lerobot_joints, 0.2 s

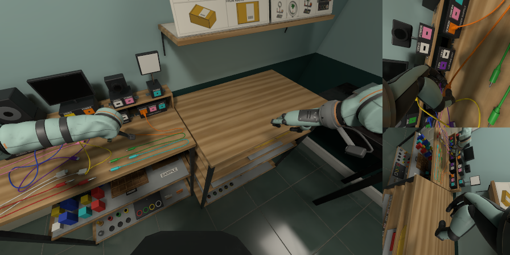R joints 21 93 -7 128 106 -56 -17, 438 -294 1027, 40 -16 -90, 37 93 0, 14, tips 14 20 91, 14 58 92, 6 36 62. L joints 67 70 -73 115 74 -111 108, 497 334 901, -12 43 -90, -96 -27 0, 2, tips 15 -29 90, 15 -50 91, 5 -37 53. Torso joints 242. Base. Head 0 41. Camera 143 -1 1365, 66 0 -75, 0 -100 0
{"right_j1.pos": 21.1, "right_j2.pos": 93.4, "right_j3.pos": -7.4, "right_j4.pos": 127.9, "right_j5.pos": 106.2, "right_j6.pos": -56.4, "right_j7.pos": -16.5, "right_grip.pos": 18, "right_thumb_x.pos": 14.0, "right_thumb_y.pos": 20.4, "right_thumb_z.pos": 90.6, "right_index_x.pos": 14.0, "right_index_y.pos": 58.3, "right_index_z.pos": 91.6, "right_middle_x.pos": 5.5, "right_middle_y.pos": 36.1, "right_middle_z.pos": 62.5, "left_j1.pos": 67.2, "left_j2.pos": 69.9, "left_j3.pos": -72.7, "left_j4.pos": 114.6, "left_j5.pos": 73.6, "left_j6.pos": -110.9, "left_j7.pos": 107.8, "left_grip.pos": 2, "left_thumb_x.pos": 15.1, "left_thumb_y.pos": -29.0, "left_thumb_z.pos": 89.9, "left_index_x.pos": 15.5, "left_index_y.pos": -49.6, "left_index_z.pos": 90.6, "left_middle_x.pos": 5.4, "left_middle_y.pos": -37.4, "left_middle_z.pos": 52.7, "t1.pos": 242.0, "forward.pos": 0.0, "left.pos": 0.0, "turn_left.pos": 0.0, "pan.pos": 0.0, "tilt.pos": 41.3}

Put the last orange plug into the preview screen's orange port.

{"right_j1.pos": 21.1, "right_j2.pos": 93.4, "right_j3.pos": -7.4, "right_j4.pos": 127.9, "right_j5.pos": 106.2, "right_j6.pos": -56.4, "right_j7.pos": -16.5, "right_grip.pos": 18, "right_thumb_x.pos": 13.8, "right_thumb_y.pos": 20.3, "right_thumb_z.pos": 90.7, "right_index_x.pos": 13.7, "right_index_y.pos": 58.4, "right_index_z.pos": 91.7, "right_middle_x.pos": 5.5, "right_middle_y.pos": 36.2, "right_middle_z.pos": 62.6, "left_j1.pos": 65.0, "left_j2.pos": 76.1, "left_j3.pos": -70.3, "left_j4.pos": 118.5, "left_j5.pos": 65.5, "left_j6.pos": -96.4, "left_j7.pos": 90.2, "left_grip.pos": 0, "left_thumb_x.pos": 15.4, "left_thumb_y.pos": -33.8, "left_thumb_z.pos": 87.7, "left_index_x.pos": 15.7, "left_index_y.pos": -45.5, "left_index_z.pos": 89.0, "left_middle_x.pos": 5.4, "left_middle_y.pos": -37.4, "left_middle_z.pos": 52.6, "t1.pos": 242.1, "forward.pos": 0.0, "left.pos": 0.1, "turn_left.pos": 0.0, "pan.pos": 0.0, "tilt.pos": 41.3}
